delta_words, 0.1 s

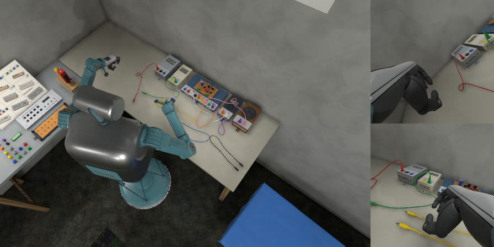R -176 1440 878, -41 86 30, 60 0 80, 10, tips 18 29 107, 18 65 108, 7 44 74. L -525 1294 1093, 9 96 26, -55 26 -79, 9, tips 17 -30 106, 18 -65 108, 6 -43 74. Base. Camera 1527, -3 90 44, 100 3 0

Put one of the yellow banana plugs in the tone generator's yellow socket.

R left 34 down 37 cw 3 tipright 1 open 1t500500500i500500500m500500500 L left 38 up 15 near 9 tipnear 9 ccw 5 tipright 8t499500500i500500500m500500500 B500500500
